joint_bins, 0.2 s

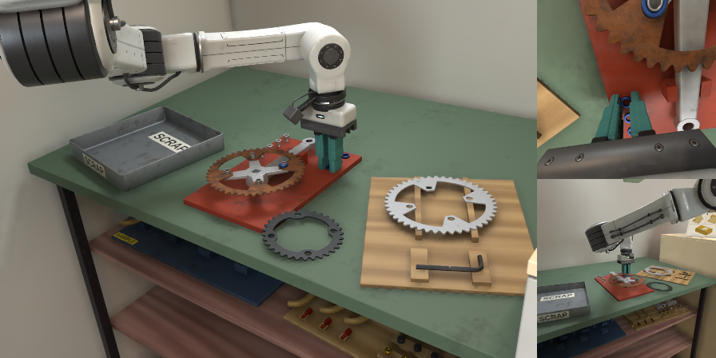R joints -61 68 91 86 -68 -88 -40, 813 112 24, 0 0 -100, -25 97 0, 16. Torso joints 524. Base. Camera 131 -680 575, 49 72 -48, 80 -60 -9

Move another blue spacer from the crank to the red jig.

128 128 128 128 128 128 128 83 128 128 128 128
